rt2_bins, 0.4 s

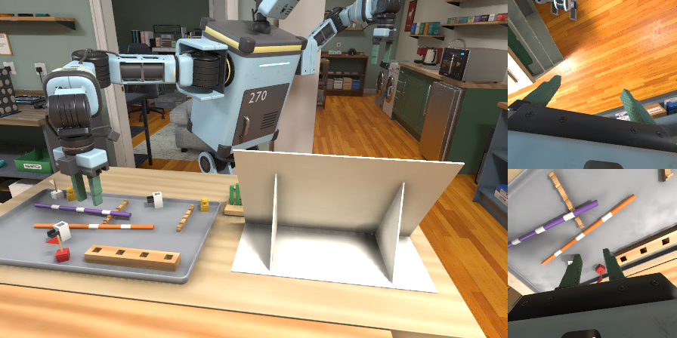R 179 -724 970, -1 0 -100, 94 35 0, 39. L 346 430 1230, 0 0 -100, 0 100 0, 110. Base. Camera 918 -953 1339, -62 68 -40, 73 68 1

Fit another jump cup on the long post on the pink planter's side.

0 97 83 105 129 129 106 164 128 128 128 128 128 128 0 128 128 128
